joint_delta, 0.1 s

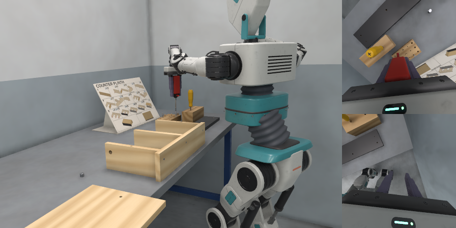R joints 103 71 -75 121 -72 111 -122, 346 -314 246, 0 -1 -100, -6 -100 1, 44. L joints 88 -10 -54 29 -123 105 30, 607 25 173, 0 0 -100, 6 100 0, 42. Torso joints 316. Base. Camera -731 1043 420, 79 -58 -21, -60 -80 -3

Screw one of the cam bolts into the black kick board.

R500500500501500500500500 L496501499503499498506490 B500500500
